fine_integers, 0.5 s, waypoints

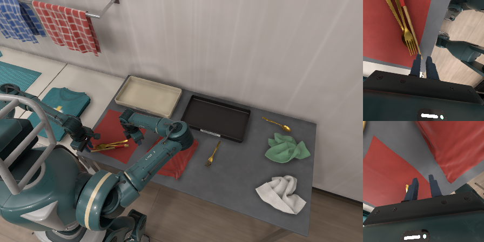R 409 -95 68, 2 -1 -100, -58 -81 0, 28. L 294 117 63, 0 1 -100, -100 -1 0, 14. Base. Camera -62 -529 1122, 52 21 -83, 34 -94 -3
40946,-9513,6752,29865,-9584,291,2760,29360,11698,6258,-22264,22094,63,1444,0,0,0

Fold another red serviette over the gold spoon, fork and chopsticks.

34816,-5200,4993,25658,-18208,235,2760,28837,10478,4744,-22264,22109,39,1144,0,-16,0
